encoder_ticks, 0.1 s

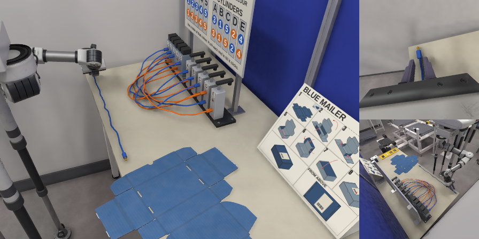R joints -111 82 103 120 147 95 -104, 488 473 42, -5 70 -71, 100 6 -1, 22. Torso joints 649. Base. Camera 447 -968 847, 26 73 -63, 94 -33 0
782,2983,3219,3409,3717,3128,861,22,649,0,0,2048

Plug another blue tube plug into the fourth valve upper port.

781,2982,3220,3393,3719,3113,870,22,649,0,0,2048
